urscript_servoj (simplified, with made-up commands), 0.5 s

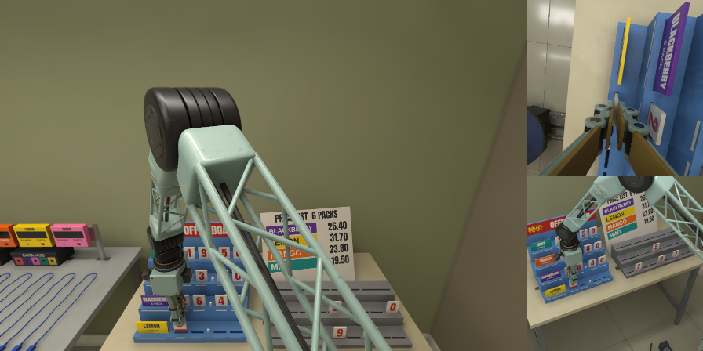R joints -37 50 95 0 35 -53, 691 506 101, 0 0 -100, 100 1 0, 4. Torso joints 167. Base. Camera 73 210 857, 94 0 -34, 0 -100 0
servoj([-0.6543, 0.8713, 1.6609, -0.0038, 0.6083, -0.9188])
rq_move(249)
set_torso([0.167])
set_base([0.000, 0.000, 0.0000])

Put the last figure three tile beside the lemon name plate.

servoj([-0.6522, 0.8843, 1.6586, -0.0018, 0.5975, -0.9217])
rq_move(255)
set_base([0.000, 0.000, 0.0001])
